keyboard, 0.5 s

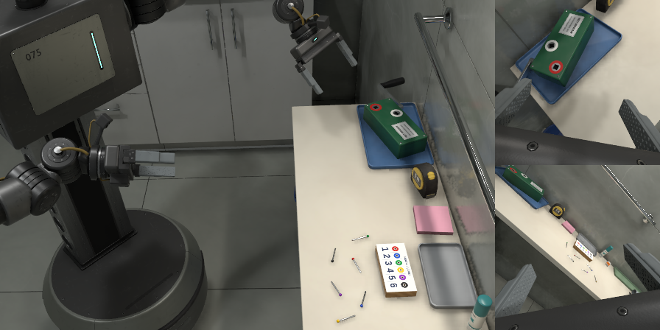R -208 747 804, 98 18 6, 18 -82 -55, 110. L 172 815 1186, 55 73 -40, -78 29 -55, 110. Camera 961, -5 68 73, 100 7 0

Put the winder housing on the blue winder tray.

L> f2
